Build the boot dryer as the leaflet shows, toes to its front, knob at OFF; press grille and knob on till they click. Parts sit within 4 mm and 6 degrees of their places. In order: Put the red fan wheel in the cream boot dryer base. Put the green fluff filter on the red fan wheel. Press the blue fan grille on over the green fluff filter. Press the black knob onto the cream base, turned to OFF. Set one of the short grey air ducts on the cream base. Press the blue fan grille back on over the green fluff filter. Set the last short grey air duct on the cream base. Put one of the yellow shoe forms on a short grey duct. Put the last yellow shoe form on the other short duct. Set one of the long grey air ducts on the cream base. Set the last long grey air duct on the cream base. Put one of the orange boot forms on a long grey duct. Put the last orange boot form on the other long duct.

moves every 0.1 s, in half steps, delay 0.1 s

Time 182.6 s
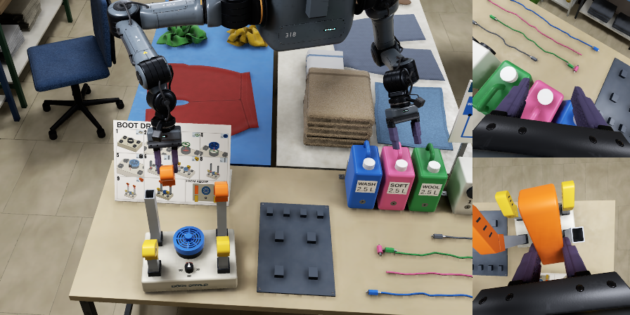C545 R451797529504592462401499489037e416723621 L643815581521579442406500467071e643798695

R489520487499506502500
R498506496
hold
hold
R476506497
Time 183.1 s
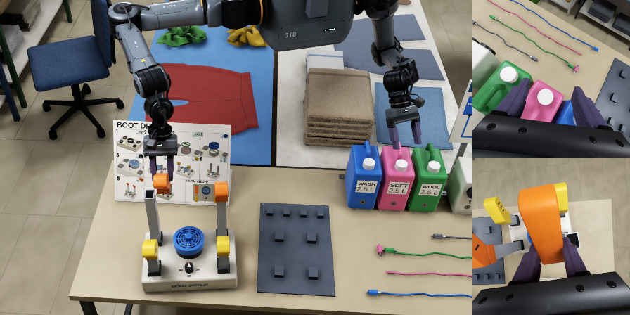C545 R449801526501592462400499494037e417723618 L643815581521579442406500467071e643798695

R452512494501500498500
R447512496
R455510496503500499500
R476512497
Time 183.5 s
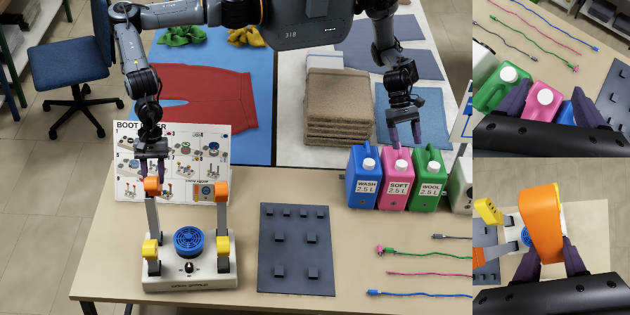C545 R439803525502593463400500494037e417723620 L643815581521579442406500467071e643798695

R492514498
R500518500
R500516500
R500510500
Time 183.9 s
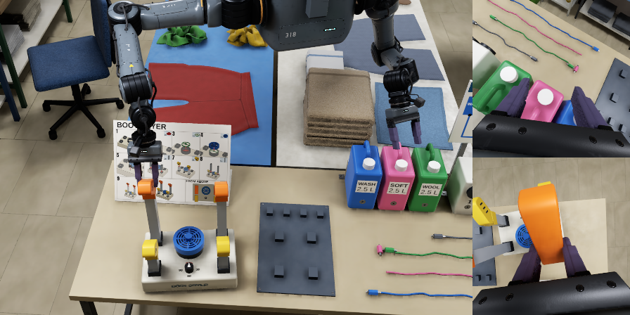C545 R438806525502593463400500494037e417723619 L643815581521579442406500467071e643798695

hold
hold
hold
R500508500
